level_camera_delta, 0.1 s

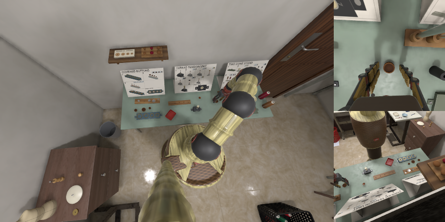R 551 1097 548, -1 100 1, 98 1 18, 64. Base. Camera 1129, 0 93 36, 100 0 0

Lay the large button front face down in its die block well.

R500506500500500500463 B500500500
